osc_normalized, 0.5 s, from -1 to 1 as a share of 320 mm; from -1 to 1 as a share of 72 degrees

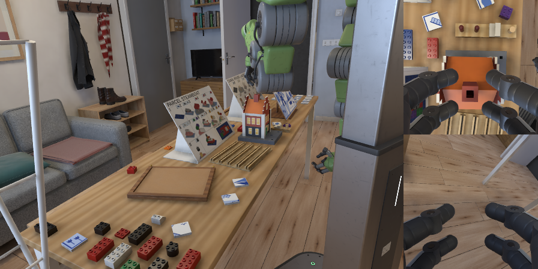R 322 -364 636, 88 -22 -42, 5 -84 55, 29, tips 18 -23 147, 18 22 147, -18 22 147, -18 -22 147. L 562 -164 1050, 12 -25 -96, -88 -48 1, 26, tips 18 22 146, 18 -20 145, -18 -21 145, -18 20 145. Base. Camera -459 774 1278, 81 -47 -34, -52 -85 -7

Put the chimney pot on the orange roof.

[0.000, 0.000, 0.000, 0.000, 0.000, 0.000, 0.53, 0.000, 0.000, 0.000, 0.000, 0.000, 0.000, 0.000, 0.000, 0.000, 0.000, 0.000, 0.000, -0.001, -0.002, 0.006, 0.000, 0.000, 0.000, 0.56, 0.000, 0.021, 0.011, 0.000, -0.037, 0.016, 0.000, -0.035, 0.013, 0.000, 0.038, 0.015, 0.000, 0.000, 0.000]
